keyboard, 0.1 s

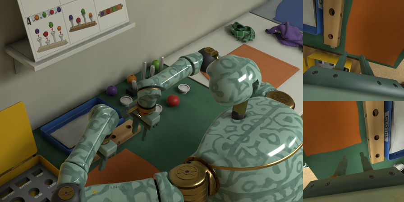R 35 1070 1211, -9 99 8, -74 -12 66, 38. L -105 1068 1051, -11 99 8, 74 13 -66, 38. Base. Camera 1172, 4 60 80, 100 -7 0

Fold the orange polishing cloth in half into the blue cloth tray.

R> d8 f5 s15 k1 l1 L> d9 f5 s15 k1 l1
